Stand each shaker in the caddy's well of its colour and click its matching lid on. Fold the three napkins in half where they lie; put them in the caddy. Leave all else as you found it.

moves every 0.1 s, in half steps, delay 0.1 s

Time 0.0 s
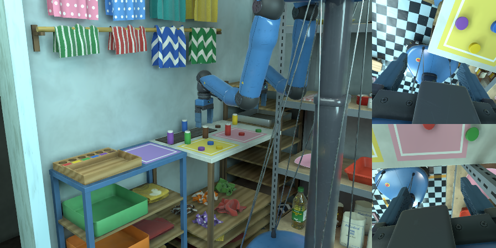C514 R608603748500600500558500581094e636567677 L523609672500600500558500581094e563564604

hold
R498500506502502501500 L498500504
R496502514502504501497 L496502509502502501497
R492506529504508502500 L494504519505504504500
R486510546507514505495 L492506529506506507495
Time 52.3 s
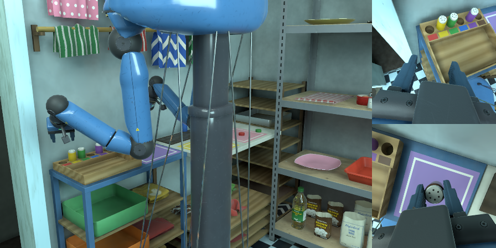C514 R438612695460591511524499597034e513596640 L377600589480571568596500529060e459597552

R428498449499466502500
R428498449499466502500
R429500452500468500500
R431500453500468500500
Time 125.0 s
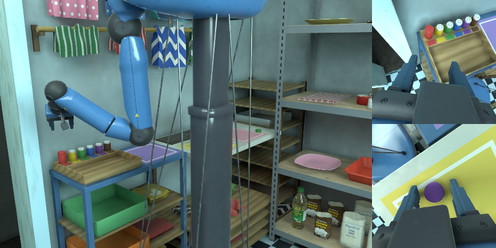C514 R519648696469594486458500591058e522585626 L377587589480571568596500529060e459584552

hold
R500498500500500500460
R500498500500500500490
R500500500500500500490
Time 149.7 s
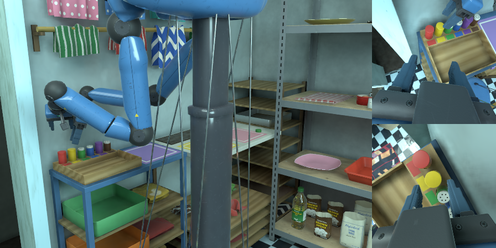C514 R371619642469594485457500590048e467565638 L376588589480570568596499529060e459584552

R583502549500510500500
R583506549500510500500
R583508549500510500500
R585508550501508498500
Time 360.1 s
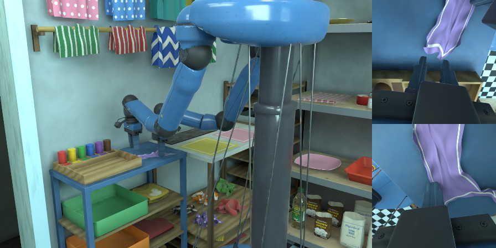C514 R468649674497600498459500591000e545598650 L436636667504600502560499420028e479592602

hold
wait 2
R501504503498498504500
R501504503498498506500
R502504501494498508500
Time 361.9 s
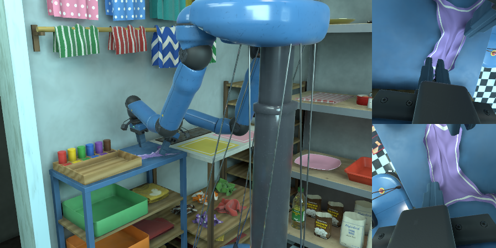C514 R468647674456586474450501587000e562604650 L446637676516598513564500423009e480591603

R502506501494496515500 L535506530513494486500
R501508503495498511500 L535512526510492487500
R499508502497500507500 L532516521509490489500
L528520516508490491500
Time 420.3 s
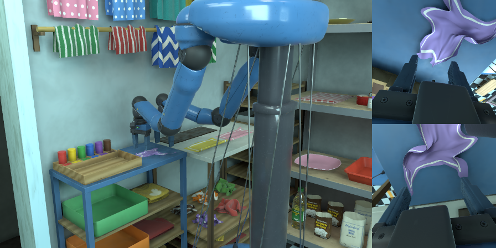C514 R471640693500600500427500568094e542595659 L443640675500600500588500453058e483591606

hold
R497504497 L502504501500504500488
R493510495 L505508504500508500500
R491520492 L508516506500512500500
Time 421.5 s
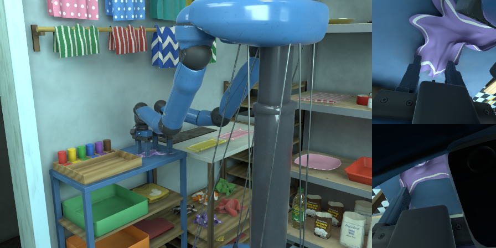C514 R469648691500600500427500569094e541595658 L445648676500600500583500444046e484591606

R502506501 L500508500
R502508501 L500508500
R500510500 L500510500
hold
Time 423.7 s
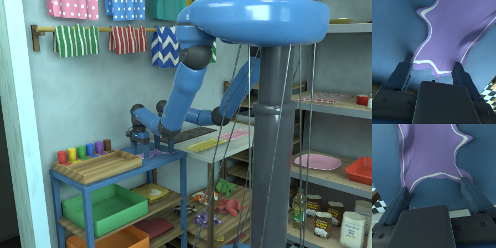C514 R471649696499600499427500569094e542595660 L442649672500600501578500438073e483592604

hold
R504512506
hold
hold
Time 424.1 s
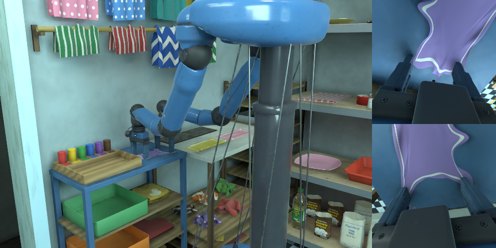C514 R471649697499600499427500569094e542595660 L442649672500600500577500437074e482592603

L498508495
L498504495
L497498497
L498494499500500500500
L499490502
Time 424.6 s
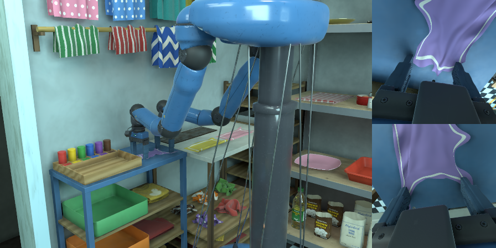C514 R471649697500600500427500569094e542595660 L441648671500600500577500437074e483593603

L499490502500500500494
L503492503500504500500
L509496504500506500487
L511500505500506500500
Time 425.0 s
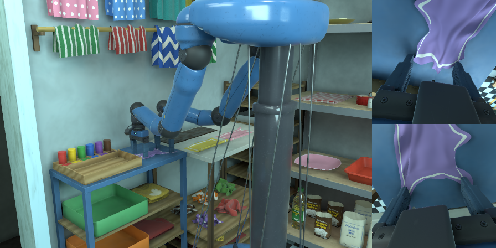C514 R471649697500600500427500569094e542595660 L442646671500600500576500435070e483593603

L509500504500508500495
R502514505 L507502505
L505504504500504500500
L503506503
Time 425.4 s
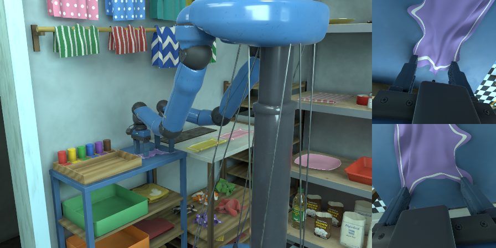C514 R471649697499600500427500569094e542595660 L444646671500600500573500432058e484593602

L501508503
L499512502
L497512501
L497512501
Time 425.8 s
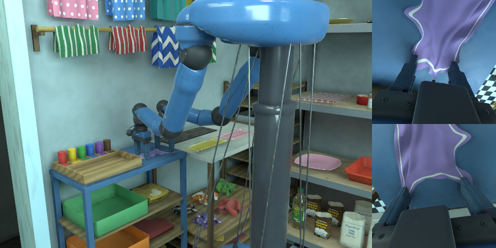C514 R471649697500600500427500569094e542595660 L444648671500600500573500431058e484593602

L499512502
L499512502
R502516505 L499514502
L499516502
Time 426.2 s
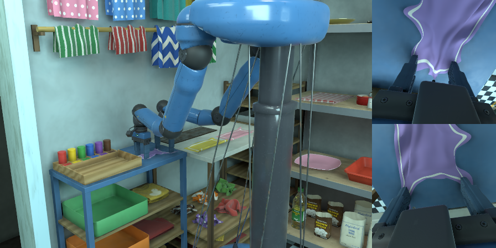C514 R471649697499600500427500569094e542595660 L444649671500600500573500431058e484593602

L499518502
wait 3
L499518502499500502503
hold
L497518501500500500500
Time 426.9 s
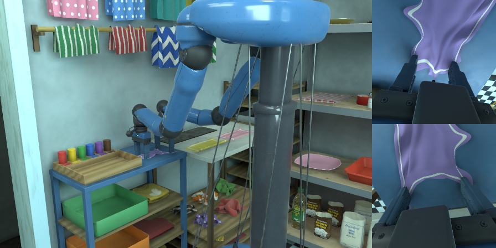C514 R471649697500600500427500569094e542595660 L444649671500600500573500431058e484593603

hold
L500518500
hold
L500518500500500500504
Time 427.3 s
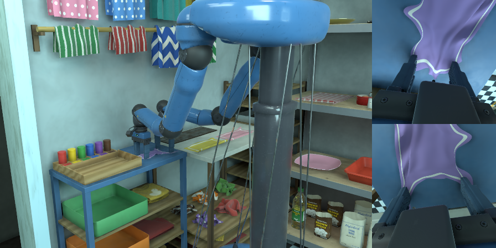C514 R471649697499600500427500569094e542595660 L444649671500600500573500431061e484593603

hold
L502518496
hold
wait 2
L502518496499500502504
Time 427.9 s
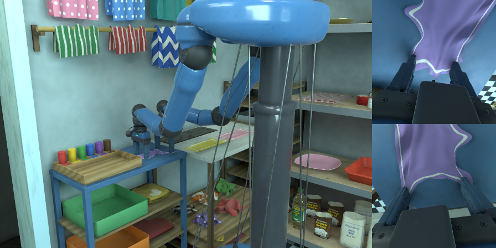C514 R471649697499600500427500569094e542595660 L444649672500600501573500431064e484593603

L500518496
hold
hold
hold
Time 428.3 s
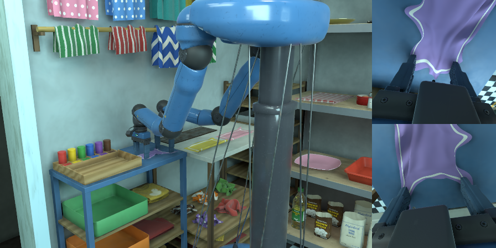C514 R471649697499600499427500569094e542595660 L444649672500600501573500431066e484593603

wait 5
L500518496497500501505
hold
L501518494
hold
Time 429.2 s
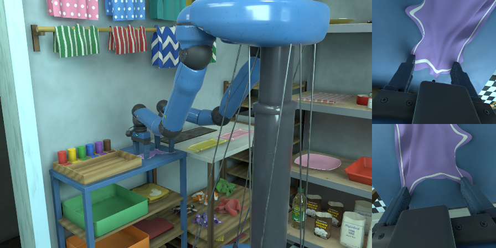C514 R471649697499600500427500569094e542595660 L444649672500600500573500432067e484593603

hold
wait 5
L501518494500502500504
hold
hold
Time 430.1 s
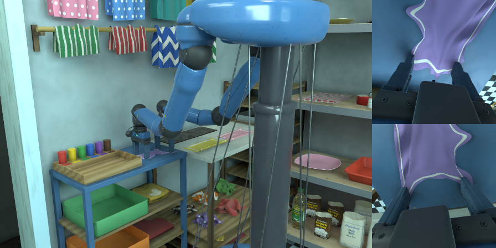C514 R471649697499600499427500569094e542595660 L444649672500600501573500431070e483593603

hold
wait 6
L501518494497500501505
hold
L499518493
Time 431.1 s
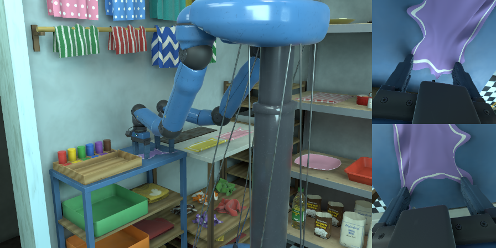C514 R471649697499600500427500569094e542595660 L443649672500600500573500431073e483593603

hold
hold
hold
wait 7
R504518506 L501518494496500498500
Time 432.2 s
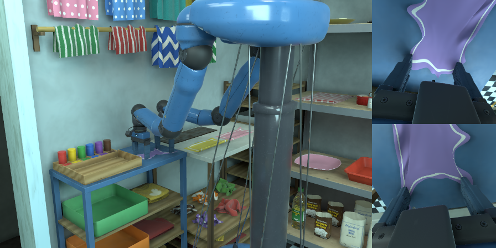C514 R471649697499600499427500569094e542595660 L443649671500600500573500432077e483593603

L499516493
R505518509 L496518489498500499506
R508518512 L494516489
R508518512 L492516488
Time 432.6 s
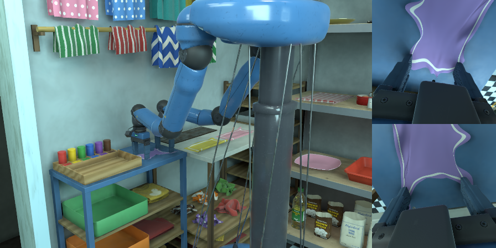C514 R471649697499600499427500569094e542595660 L443649671501600501573500431078e483593602

R508518512 L492516488
R508518512 L493516486496500500513
R508518512 L492516488
R508518512 L494516489498500499504
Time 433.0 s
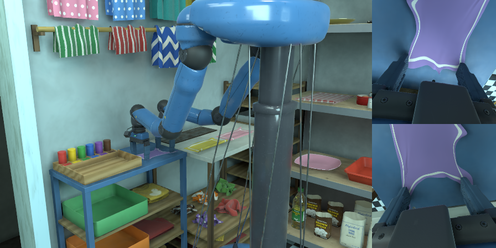C514 R472649698499600499427500569094e542595661 L442649669500600500572500431091e483594601

R508518512 L494516489
R509518510 L494516489
R507518509 L494516489
hold
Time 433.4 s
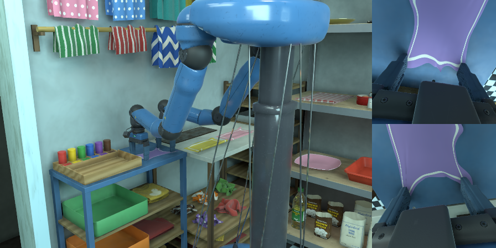C514 R473649699499600499428500569094e542595661 L441649668501600501572500431094e483594600

hold
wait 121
R509518510
R513518515
R515518515
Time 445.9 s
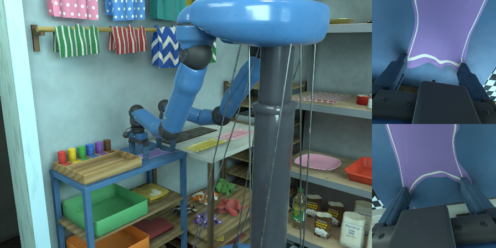C514 R473649700499600499428500569094e542595661 L441649668501600501572500431094e483594600

R516518513
R515518515
R515518515
R515518515
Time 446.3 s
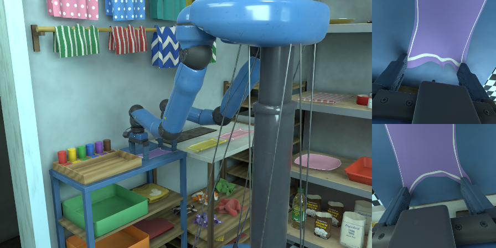C514 R475649702499600499428500569094e543595662 L441649668501600501572500431094e483594600

R515518515
R515518515
R516518513
R513518510
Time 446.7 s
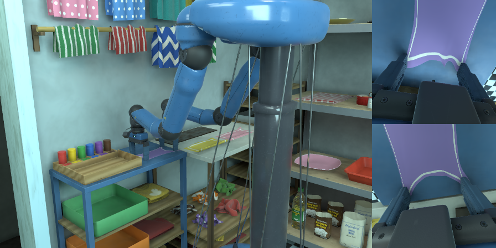C514 R477649704499600499428500569094e544595663 L441649668501600501572500431094e483594600

R509518508
hold
hold
R501516507501496498500 L504516495496496500500
R494516508501492498500 L509516495497492501500
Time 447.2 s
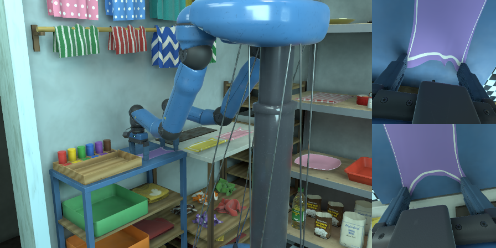C514 R477649704499600499428500569094e545595663 L441649668501600501572500431094e483594600

R489516510501486498500 L512514492498488499500
R486516511501482498500 L514514489498484499500
R484516513500480500500 L512514488498480499500
R481516514500478500500 L513514486498478499500
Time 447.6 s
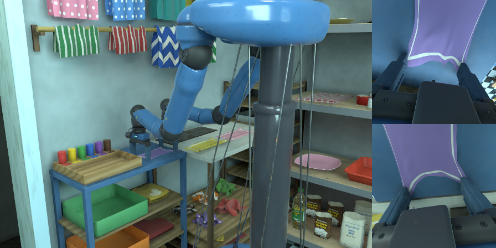C514 R475649706500600500422500563093e543594664 L443649667500600500578500437093e485595599

R477516514500476500500 L515514485498476499500
R475516513500474500500 L517514486498476499500
R475516513500474500500 L517514486498474499500
R474516510500474500500 L519514486498474499500
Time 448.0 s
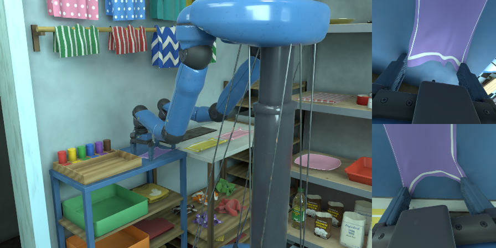C514 R471649708500600500413500549094e539591666 L446649664500600500588500452093e487597596

R472516510500474500500 L521514487498474499500
R473516508500472500500 L520514489498474499500
R473516508500472500500 L520514489498476499500
R472516505500474500500 L519514491498476499500
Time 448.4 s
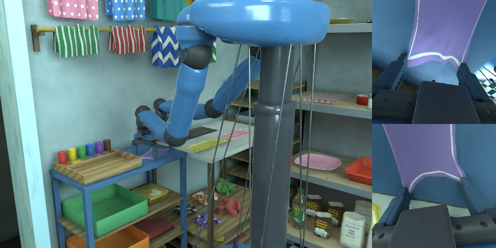C514 R466649710500600500405500531093e533587669 L450649662500600500595500470093e489599593

R472516503500474500500 L521514492498474499500
R473516501500474500500 L520514494498476499500
R475516502500478500500 L518514495498478499500
R478516501500480500500 L517514496498480499500
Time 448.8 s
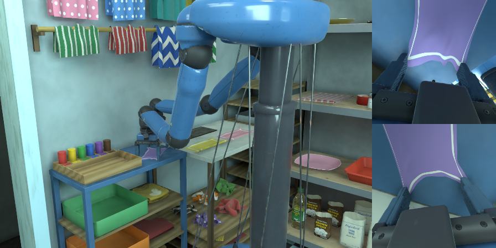C514 R460649711500600500401500513094e528582671 L453649660500600500599500488093e491600591

R478516499500480500500 L517514496498482499500
R481516498500482500500 L514514497498486499500
R486516498500488500500 L510514498498488499500
R489514500500492500500 L508514497498492499500
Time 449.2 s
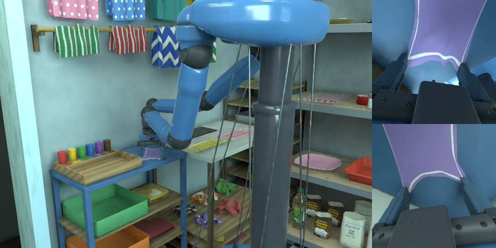C514 R456649711500600500400500500094e524578672 L456649660500600500600500501093e493601590

R494512499 L505512498
R496510500 L504508500
R498504499 L503504499
R498500499500498500500 L503500499
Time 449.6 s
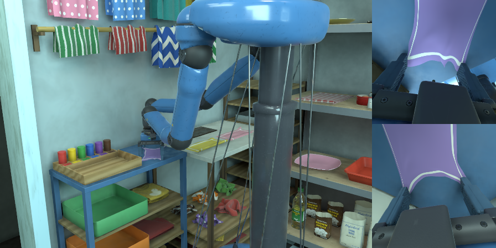C514 R455649711500600500400500496093e524577672 L457649660500600500600500504094e493601590

R498494499 L503494499
R498488499 L501488498
R501482498 L501480498
R501478498 L500476500
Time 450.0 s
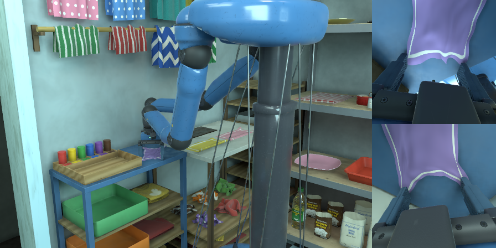C514 R455648711500600500400500496094e524578672 L457648660500600500600500504094e493601590

R500474500 L500474500
R500476500 L500476500
R502486501 L500486500
L500496500
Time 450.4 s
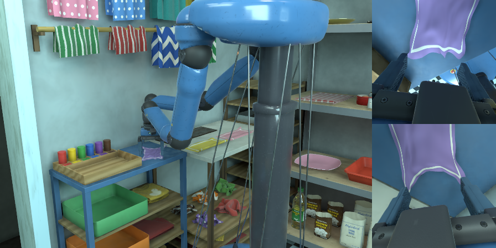C514 R455642711500600500400500496094e524578671 L457642660500600500600500504094e493601590

hold
hold
hold
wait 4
R502498496497504501495 L500500500501502498500
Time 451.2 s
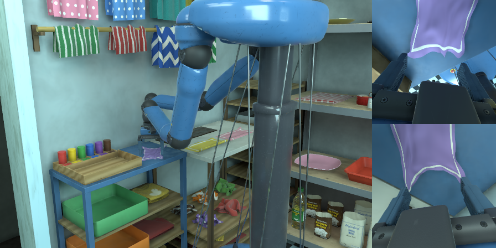C514 R455642711500600500400500496094e525578672 L457642660500600500600500504094e493601591

R505496493497508501500 L497500501503508499500
R508496491497514501500 L495498502504516500500
R510494487497522501505 L494494504504524500500
R512492483496528500500 L491492505505530498500
